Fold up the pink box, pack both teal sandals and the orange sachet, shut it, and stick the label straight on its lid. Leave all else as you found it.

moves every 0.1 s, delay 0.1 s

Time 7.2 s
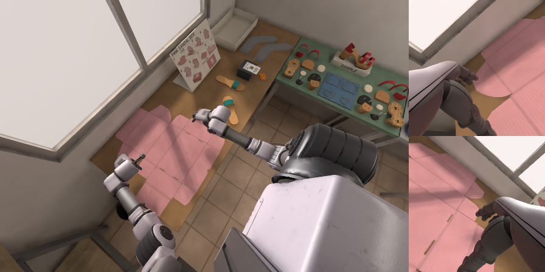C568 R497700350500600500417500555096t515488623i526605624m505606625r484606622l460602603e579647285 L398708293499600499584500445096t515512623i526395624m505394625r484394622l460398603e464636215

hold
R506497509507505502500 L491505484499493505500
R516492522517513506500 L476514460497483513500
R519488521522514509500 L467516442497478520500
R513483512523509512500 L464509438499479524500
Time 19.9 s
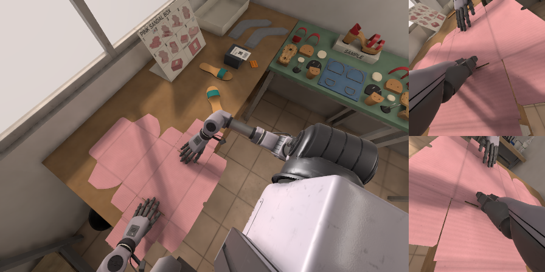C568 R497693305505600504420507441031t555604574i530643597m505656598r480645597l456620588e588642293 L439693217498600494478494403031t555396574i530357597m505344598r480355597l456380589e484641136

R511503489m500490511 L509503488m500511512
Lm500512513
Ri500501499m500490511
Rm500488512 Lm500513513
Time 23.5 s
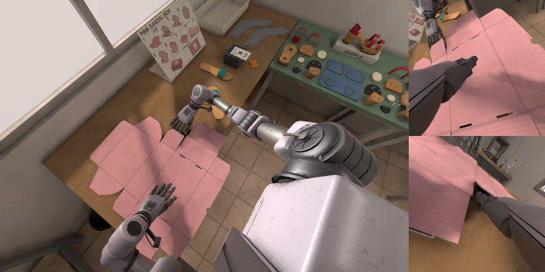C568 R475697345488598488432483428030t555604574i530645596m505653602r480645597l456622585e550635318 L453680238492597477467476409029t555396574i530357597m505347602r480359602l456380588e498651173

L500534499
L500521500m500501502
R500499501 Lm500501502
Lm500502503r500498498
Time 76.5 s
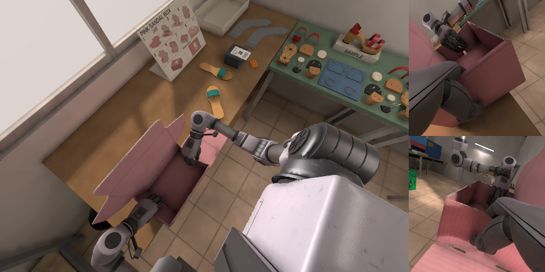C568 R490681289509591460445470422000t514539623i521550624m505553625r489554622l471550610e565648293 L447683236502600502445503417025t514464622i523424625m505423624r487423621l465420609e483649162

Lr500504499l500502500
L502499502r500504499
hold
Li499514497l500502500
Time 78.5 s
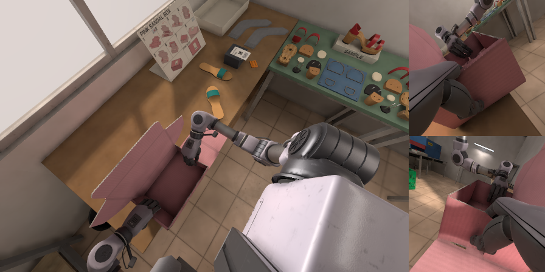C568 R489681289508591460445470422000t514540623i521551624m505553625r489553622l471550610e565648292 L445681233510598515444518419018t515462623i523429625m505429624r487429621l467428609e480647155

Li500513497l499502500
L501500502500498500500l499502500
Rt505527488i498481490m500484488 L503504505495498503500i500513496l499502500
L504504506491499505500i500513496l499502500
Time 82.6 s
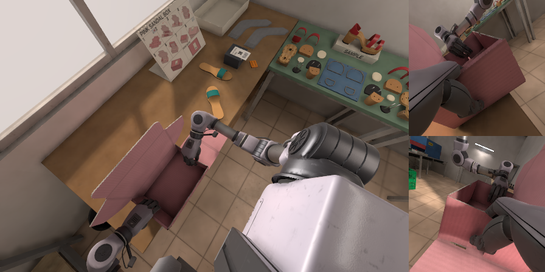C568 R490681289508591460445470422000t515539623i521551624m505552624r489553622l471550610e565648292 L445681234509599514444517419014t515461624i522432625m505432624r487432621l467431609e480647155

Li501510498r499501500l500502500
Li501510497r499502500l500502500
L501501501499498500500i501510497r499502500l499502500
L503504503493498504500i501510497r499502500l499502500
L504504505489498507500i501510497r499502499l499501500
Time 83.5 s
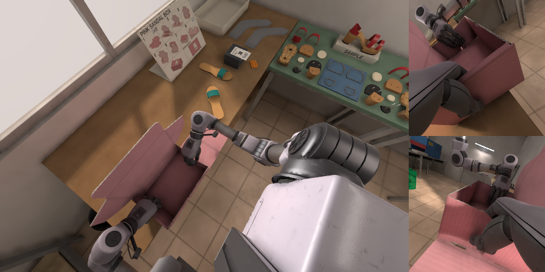C568 R490681289508591460445470422000t515539623i521551624m505552624r489553622l471550610e565648292 L445682234497600497445496417013t514461624i522433624m505433623r487432621l468434609e482649162

L501500498505500496500t506467483i501511497r498501500
L501500499505500497500i501511497m499504499r498501500
L501500499505500497500t506468484i501511498r498501500
L501499499505500496500t506469484i501510498r498501500
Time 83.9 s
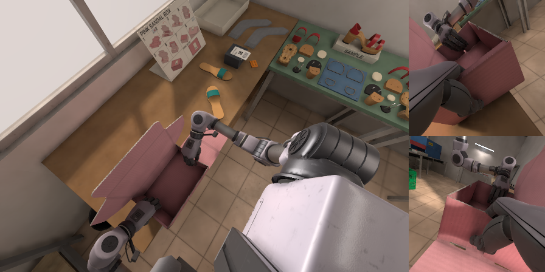C568 R490681289508591460445470422000t515539623i521551624m505553624r489553622l471550610e565648293 L445682234502600504445505417012t514460624i522433624m505432623r487432621l468433609e481648159

L501499499505500496500i501511497r498502500l500501500
L501500499505500496500i501511497r498502500l500502500
L501499499506500496500i501511497r498502499
Rr500494497 L501499498506499496500i501511497r498502499
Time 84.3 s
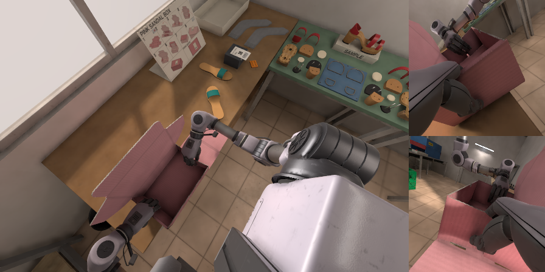C568 R490681289508591460445470422000t515539623i521551624m505553624r489553622l471550610e565648292 L445681234508599511445513418012t514460624i522433624m505432623r487432621l468432609e480648156

L500498498506499496500i501510497r498502500
L499498498506499496500i501510497r498501500
Li501510497r498501500l500503500
L499498500t504469484i501510497m499504499r500503499l498503499
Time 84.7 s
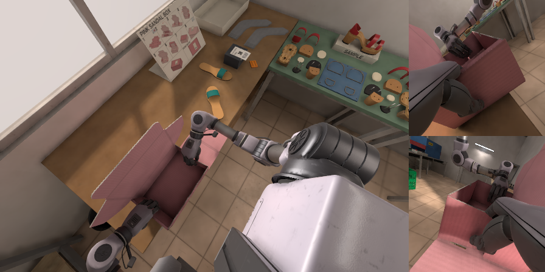C568 R489681289508591460445470422000t515539623i521551624m505552624r489552621l471550610e564648292 L445682233510599514444517419012t515460624i522434624m505433623r487433621l468433609e479647155

Li501510497m499504499l498503499
Li501510497m499503499r500503499l498502500
L501500502499497500500i501510497m499503499l498502500
L503504504493497505500i501510497m499503499l498502500
L504505504489498507500i501510497l498502500
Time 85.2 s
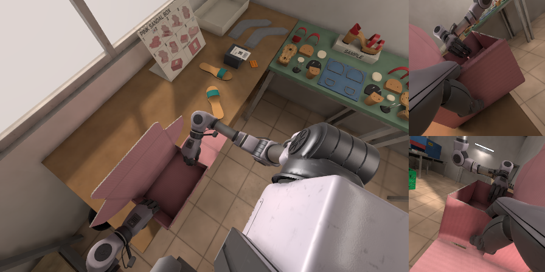C568 R489681288508591460445470422000t515539623i521551624m505552624r489552621l471550610e565648293 L445682233507599510444513418011t514460624i522434624m505433623r487434621l468433609e480648157

L505504504487499508500i501510497l498502500
L503501503491499506500i501510497r500503500
L502501500498499501500i501510498m499504499l500499500
L502500499503499497500i501509498m499503499
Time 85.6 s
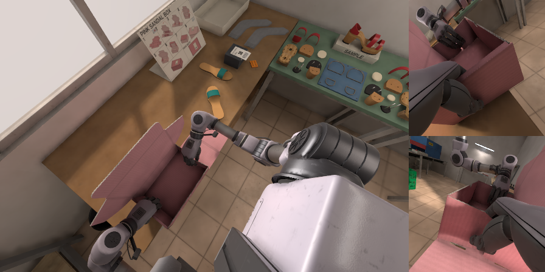C568 R490681289508591460445470422000t515539623i521551624m505552624r489552621l471550610e565648292 L445682234497600496444495417011t514460624i522435624m505434623r488434621l468435609e482649162

L501500498505500496500i501509498m499503499r500504499
L501500499505500496500t506468484i501510497m499505499l500501500
L502500499505500496500i501511497m499505499
L502500499505500496500i501510497m499505499
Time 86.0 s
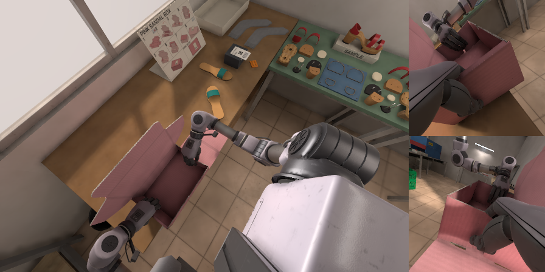C568 R490681289508591460445470422000t515539623i521551624m505552624r489552621l471550610e565648293 L445682234502600503445504417009t514459624i522435624m505434623r488434621l468434609e481648159

L501500499505500497500i501510498m499504499l499501500
L501499499505500497500i501509498m499503499l499501500
L501499499506500496500i501509498m499503499l499501500
L501499499506499496500i501509497l499501500
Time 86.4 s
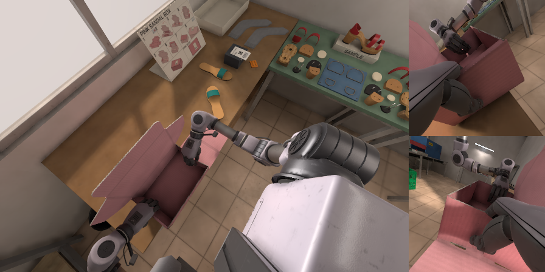C568 R490681289508591460445470422000t515539623i521551624m505552624r489552621l471550610e565648292 L445681234506599510444512418008t514459624i522436624m505435623r488435621l468434609e480648156

L500498499507499495500i501508497m499503499l499502500
Li501508498m499502499l499502500
Ri498480489r500496498 L499498499505498497500i501507498m499502499l499502500
Li501507498m499501499r500502500l498502500
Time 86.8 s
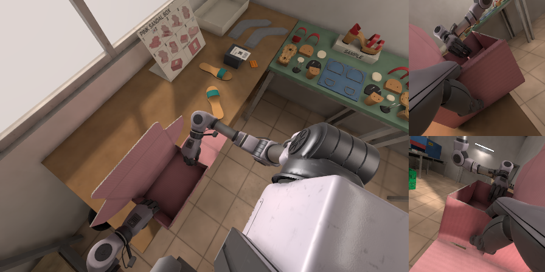C568 R490681289508591460445470422000t515539623i521551624m505552624r489552621l471550610e564648292 L445681233510599513444516419008t514460624i522437624m505436623r488436620l468433609e479647155

Li501507497m499501499l498502500
Lt506468483i501507497m499501499l498502500
L499500500503497498500t505474488i501504499m499500500l499501500
L500505500501497499500t504478491i501502500m499498501r500501500l499501500
L500508500501497499500t504481492i501501500m499498501l499500500
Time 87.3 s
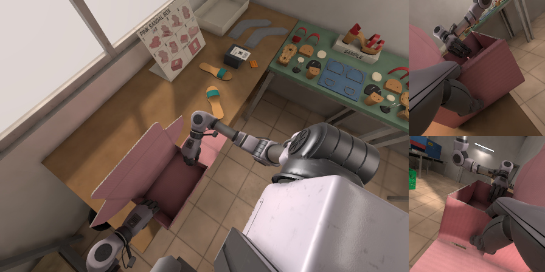C568 R489681289508591460445470422000t515539623i521551624m505552624r489553621l471550610e564648292 L445682233509599513444516419009t515460624i522436624m505435623r488436621l468432609e480648156

L501509500501498499500t504484494i501501500m499498501l499501500
L501512500500498499500t502486495i501500500m500500501r500501500l498500500
L502515500t501487495i501500500l498501500
L502518500t501485494i500503499
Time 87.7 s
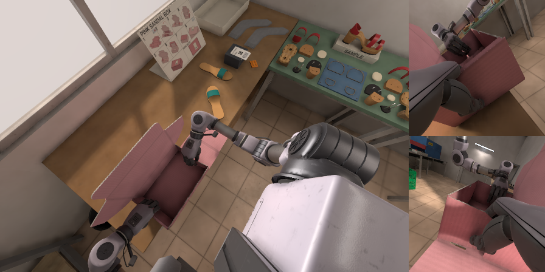C568 R489681288508591460445470422000t515539623i521551624m505552624r489553621l471550610e565648293 L444683234507599513443514419010t516459624i522435625m505433624r488436621l467431609e480648156

L503520500r500501500
L503521500t501486495m500499500l500500501
hold
hold
L504515500t501483493i500504499m500501499l500501500
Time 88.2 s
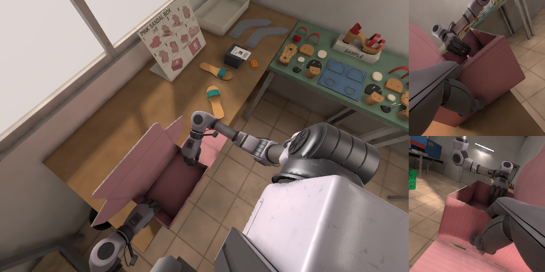C569 R489682288508591460445470422000t515539623i521551624m505552624r489553621l471550610e565648293 L444683234507599514443515419010t516460624i522435624m505433624r488436622l467430610e481648156

L505509501496497499500t503472486i499509497m500504498l500502500
L505504502493497501500t504467482i499513496m500505498r500502499
L506501504491498503500t504467482r500503499l500503500
L506501505488499506500m500505499r500505498
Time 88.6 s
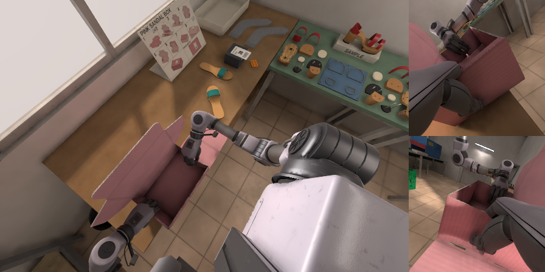C569 R489681288508591460445470422000t515539623i521551624m505552624r489553621l471550610e565648293 L445682234504600508444509418008t515458623i522435624m505435623r488435622l467432610e481648158

L505501504487499507500i499514495l500503499
L503499502494499503500r500503499l500503499
L502499500501499499500
L502499499504500497500i499511496
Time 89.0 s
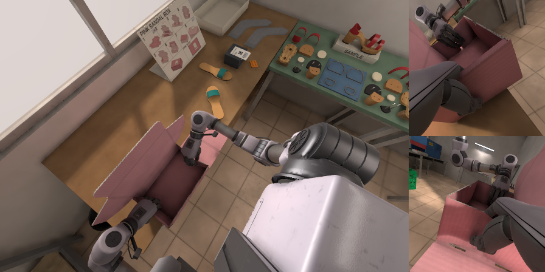C568 R490681289509591460445471422000t515539624i521550624m505553624r489553621l471550610e565648292 L445682234497600497445496417004t515456623i522438624m505437623r488437621l468435609e482649161

L502500499504500496500
L501500499505500496500t506470483
L501500499505500496500
L501499498506500496500
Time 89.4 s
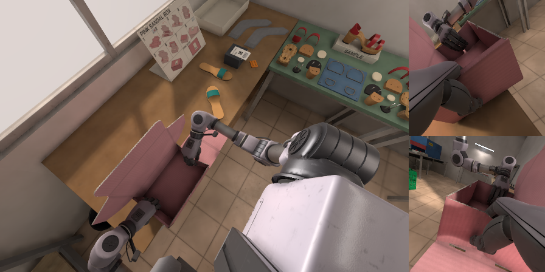C568 R490681289509591460445470422000t515539624i521550624m505553624r489553621l471550610e565648292 L445682234502600503445504417004t514456623i522438624m505437624r488437621l468436609e481649159

L501498498507500495500
L500498498507500495500
L499498498507500495500t507469482r500502500
L499498499507499495500t507468482m500502499
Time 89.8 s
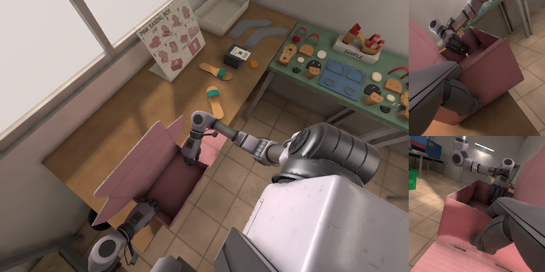C568 R490681289509591460445470422000t515539624i521550624m505553624r489553621l471550610e564648292 L445682234506599509444511418004t515458623i522439623m505438623r488438621l468434609e480648156

L499498499508498495500i499509497m500501499r500500501l500501500
L499497500r500499500
Li499507497r500497500
hold
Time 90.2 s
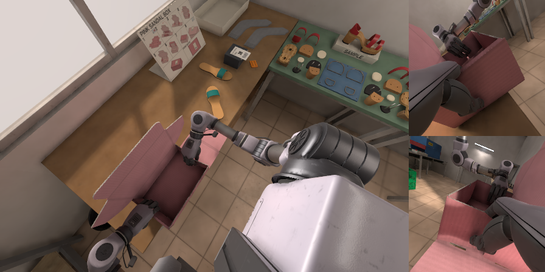C568 R489681289508591460445470422000t515539624i521550624m505553624r489553621l471550610e564648293 L445682233509599513443516419005t515459624i522440623m505438623r488438621l468433609e480648156

Lr500502500
L500499501t505469483i500506498m500499500r500503499l500501500
L500503501503497497500t504472487i500504499m500497501
L500506501502497498500t504475489i500502500m500498501r500499500
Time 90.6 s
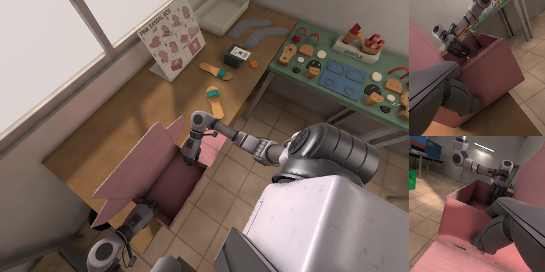C568 R489681289508591460445470422000t515539624i521550624m505553624r489553621l471550610e564648292 L445682233508599513443515419005t516459624i522439623m505438623r488439621l468433609e480648156

L501508501501497499500t504478490i500501500
L502509501t503480491m500499500
L502512501t503481492i500501499
L502515501t501483493i500502499l500500501
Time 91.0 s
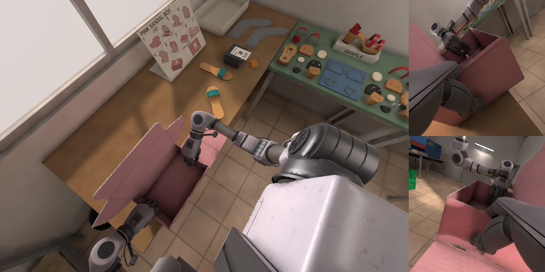C568 R489681288508591460445470422000t515539624i521550624m505553624r489553621l471550610e565648293 L445683234507599512443514419006t516458624i522438624m505436623r488437621l468433609e481648156

L503518501
L503520501t501484494m500499501
hold
Li500501500
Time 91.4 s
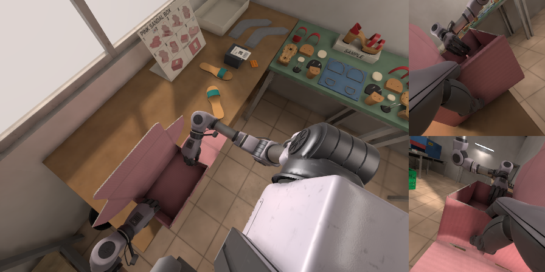C569 R489682288508591460445470422000t515539624i521550624m505553624r489553621l471550610e565648293 L445684234507599513443514419007t516459624i522438623m505435624r488437621l467431610e481648156

hold
hold
L503514500498497498500t500491497l500501500
L503509499t500499500i500500499l500499500
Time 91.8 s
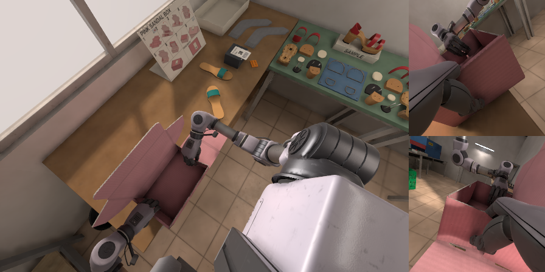C569 R489681288508591460445470422000t515539624i521550624m505553624r489553621l471550610e565648293 L445683234507599513443515419008t516459624i522438624m505434624r488437621l467432610e481648156

L502506500498498499500t500501500i500499500m500499500r500499500
L502502500l500499500
L502496499497498500500t500500499i500498500m500498500r500498500l500499500
L501487499t500500499m500498500r500498500l500498500
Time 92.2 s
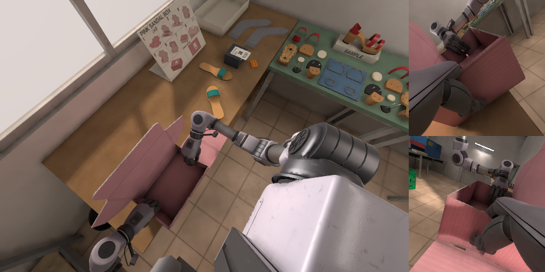C568 R490681289508591460445471422000t515539624i521551624m505553624r489553621l471550610e565648292 L445683234506599511444512418012t516462625i522437624m505433624r488436621l467430610e481648156

L500465499t500504499i500495500m500495500r500495500l499495500
L500445499501500499500t500514500i501490502m500491501r499491501l498493500
L500438498502500499500t500520500i501486502m500489501r499489501l498491500
L501446499501500498500t499518500i501486501m500488500r499488500l498491500
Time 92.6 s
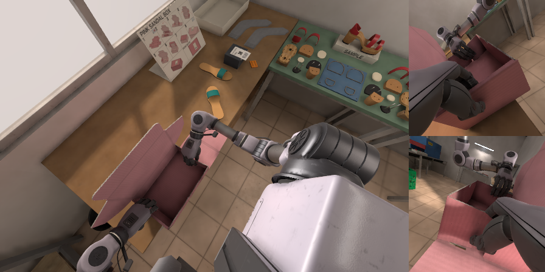C568 R490681289508591460445471422000t515539624i521551624m505553624r489553621l471550610e565648292 L445665234506599511445512417029t516471624i523429625m505426625r487429621l466424610e473646155

Rr500497499 L504464505t499513500i501487500m500488500r499489500l498490500
L509485513500500499500t499511500i501488500m500489500r499489500l498491499
L516501526499497500500t500511500i501488500m500489500r499489500l498492498
L520508537498494501500t500510500i501489500m500490500r499490500l498493497
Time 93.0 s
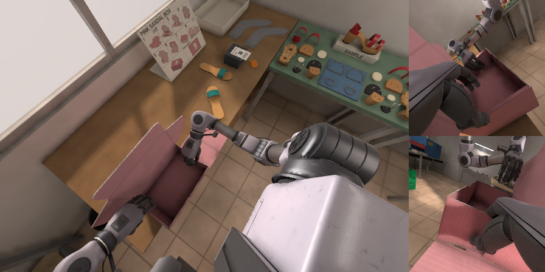C568 R490681289508591460445471422000t515539624i521551624m505553624r489553622l471550610e565648292 L448653238507599511446513417064t515490624i524411625m505411625r486414622l463411609e473648164

L522513542497492501500i501494500m500494500
L521519538496492502500i500499500m500498500r500499500l500498499
L515531525494492504500i500502500m500501500l500499500
L509538513492493504500i500503500m500502500r500502500
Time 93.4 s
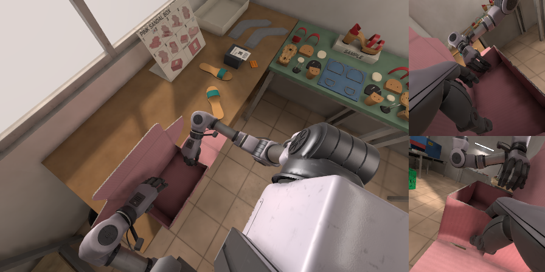C568 R490681289508591460445471422000t515539624i521551624m505553624r489553622l471550610e565648292 L456659254504600506455507411079t515498624i525404625m505403625r485407622l463408608e492651184

L504527503494496503500m500503500l500499500
Li500502500m500503500l500501500
Li500502500m500503500
L500500499
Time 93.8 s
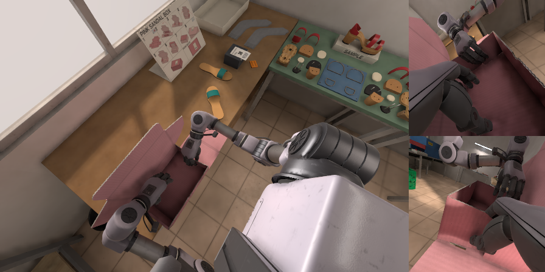C568 R490681289508591460445471422000t515539624i521551624m505553624r489553622l471550610e565648292 L457668256500600499460499408076t515498624i525407625m505406625r485408622l463410609e498651186

hold
hold
hold
L500500500
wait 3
R502503498t502515495i499489495m500491495r500498499 L501516499
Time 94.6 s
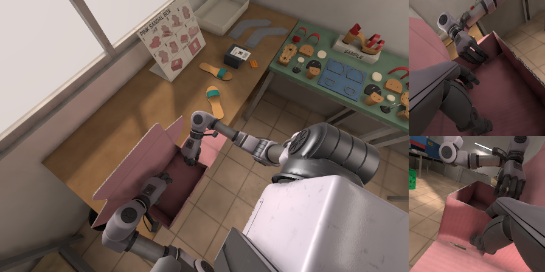C568 R490681289508591460445471422000t515539624i521551624m505553624r489553622l471550610e565648292 L457668256500600500460500409075t515498624i525408625m505408625r485408622l463412609e498651186

R502501498t501500500i500499500m500499500r500499500 L501532499500499500500
R502497498t500499500i500501500m500501500r500501500l500501500 L502538499
R501489499500501501500r500501500 L501536500
R501472504504504507500t500500499i500501499m500501499r500502500l500502500 L501528500
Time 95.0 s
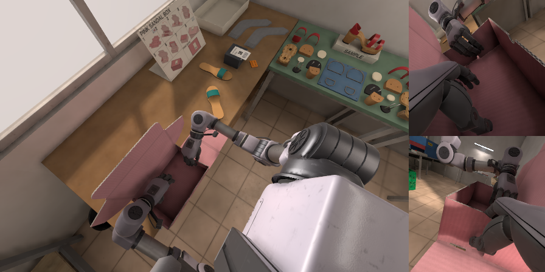C568 R490679288508591460445471422002t515536624i521553624m505554625r489554622l471550610e565648293 L458683256500600499460500408075t515498624i525408625m505408625r485408622l463412609e501651183

R501456508508507513500l500502500 L501518500
R503449510510508515500t500497500i500505500m500505500r500505500l499505500 L501513501
R506452510509509517500t500491501i501512501m500509501r499508500l498509500 L501511500
R521471515498514519500t500489501i501514501m500512501r499511500l496517500 L500511499
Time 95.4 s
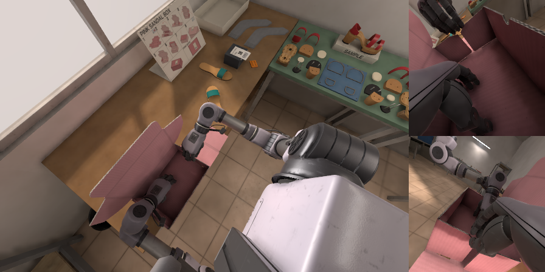C568 R490659293484595473442469424011t515533624i521558624m505559625r488560622l470556610e580641302 L458687257500600501460501408075t515499624i525408625m505409624r485408622l463412609e502651182

R537492521485519521500t500488500i501513501m500512501r499512500l497512500
R546507523480522522500t500489500i501511501m500512500r499512500l497513500
R546518520481525523500t500489500i501511500m500511500r499511500l498511500 L501511497m500498502
R544532507487527522500t500489500i501511500m500511500r499511500l498512500 Lt498498501
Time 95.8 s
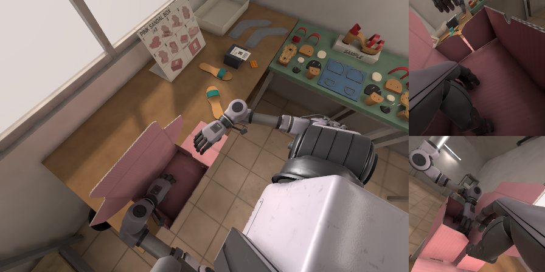C568 R505658301446576462440435454042t515518624i523575625m505575625r487575622l466574610e614620303 L458687257500600501460501408075t516500624i525409625m505410624r485408622l463412609e501651182

R542544492492529521500t500489500i501511500m500511500r499511500l498509500 Lm500497502
R539550483495528520500t501489500i501511500m500511500r499511500l498510499 Lt498497501m500496502
R537551480495527520500t501489500i501510500m500511500r499511500l498509499
R534549480495526519500t500489500i501510500m500511500r499511500l498509498 Lt498497500m500496502
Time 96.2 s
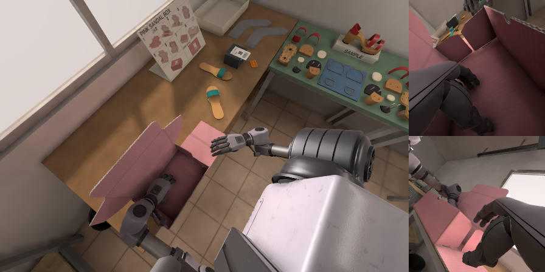C568 R521677297415550484452414486070t515504624i524589625m505589625r485589622l463588609e618626269 L458687257500600501461501408075t516499625i525408625m505409625r485408622l463412609e502651182

R532549481496526518500t500489500i501510500m500511500r499511500l498508497
R523552485497521514500t500492500i501508500m500508500r499508500l498508497 Lt497498500
R511552491498514509500 Lm500496502
R500548500499507504500 Lt497498500
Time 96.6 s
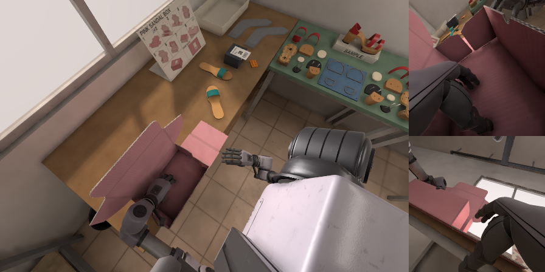C568 R530697292405530510470405503093t515492624i525601625m505601625r484601622l461597606e600639255 L458687257500600501461501408075t516498624i525408625m505408625r485408622l463412609e502651182

R494543504
R493531504 Lm500496502
R496515501 L501512498
hold
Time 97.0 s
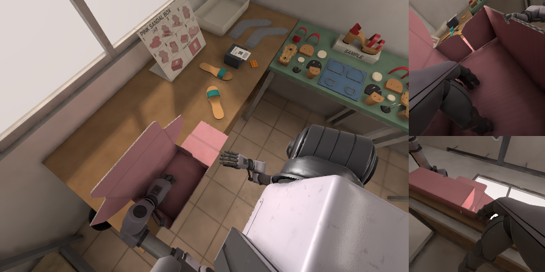C568 R528710293405529512471404503094t515492624i525601626m505601625r484601622l461599605e583647263 L458687257500600501461501408075t516498624i525408625m505409625r485408622l463412609e502651182

R501501500
Lt496497501m500495502
R492499503500500500500t500503500i500497500m500497500r500498500
R477498506t500506500i499493500m500493500r501494500l500498501
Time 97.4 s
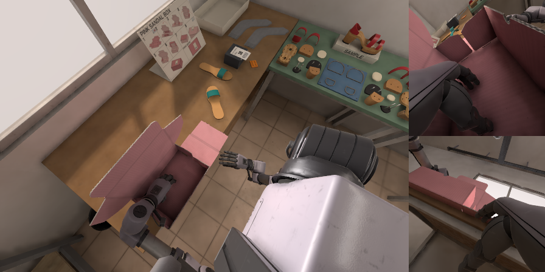C568 R527710294405529512471404503092t515493625i525600626m505600625r484601622l461599605e583647263 L458687257500600501461501408075t516498625i525408625m505409625r485408622l463412609e502651182

R470490509500499500500t500509500i499491500m500490500r501491500l501495502 Lt496497500
R476477509500496498500t500510500i499490500m500490500r501490500l501494503 Lt498498500i500502500m500499501
R488467510500489495500t500504500i500496500m500495500r500496500l501494503 Lt499493500i500505500m500502500
R493460514500480493500t500504500i500497500m500497500r500496500l501494502 Lt500488500i499507500m500504500
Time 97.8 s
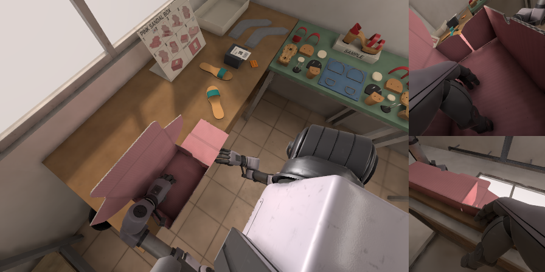C569 R517702297406533504467405501069t515504625i524588626m505587625r485590622l462593608e590644262 L458687257499600501461500408073t516498625i524410625m505408625r485408622l463412609e502651182

R493457518501473492500t500503500l501495502 Lt500489500i500505500m500503500
R493456518501472491500t500511500i500495500m500497500 Lt500492501i500503501m500502501
R493455518502472492500t501520499i499490500m500495499 Lt499493501i500501501m500501501
R493455517502473493500t500498500i500502500m500502500 Lt499495500
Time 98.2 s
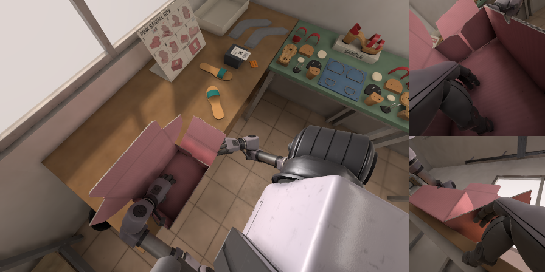C568 R514684303416545469458410484052t515515625i524581626m505583625r486588622l463587610e603638278 L458687257500600501461501408073t516498625i524411626m505409625r485408622l463412609e501651182

R489455513503475494500i501507500 Lt499496500i500499500
R486456506504478494500i501509499m500506500 Li500500499
R482457500504479494500i501507499m500502500 Lt499496500i500499500
R479458496505481494500 Lt499497500m500500501
